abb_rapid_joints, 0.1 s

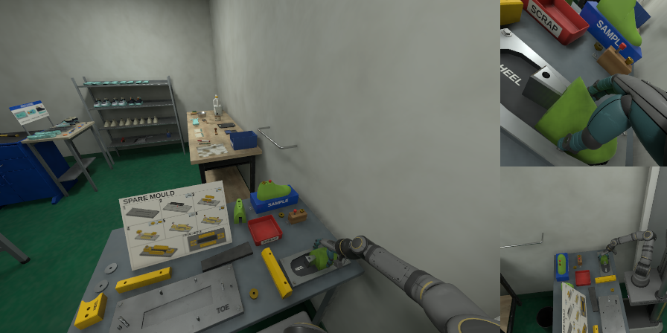R joints 121 59 67 116 -32 29 -43, 319 -290 34, -1 12 -99, 100 1 0, 65, tips 13 1 104, 18 77 105, 4 79 105. Torso joints 575. Base. Camera 24 129 722, 82 -27 -51, -32 -95 0
MoveAbsJ [121.3,58.5,67.2,116.2,-32.2,29.0,-43.1], vmax, fine, tool0;
g_MoveTo 64.8;
Set_thumb [12.8,1.0,104.4];
Set_index [17.9,77.4,105.3];
Set_middle [4.0,79.3,105.5];
Set_torso [575.4];
Set_base [0.0,0.0,0.0];

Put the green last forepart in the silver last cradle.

MoveAbsJ [121.5,58.5,67.3,116.2,-32.2,29.1,-43.2], vmax, fine, tool0;
g_MoveTo 49.7;
Set_thumb [15.8,27.0,102.4];
Set_index [16.9,61.3,105.3];
Set_middle [4.0,70.3,104.5];
Set_base [0.0,0.1,0.0];
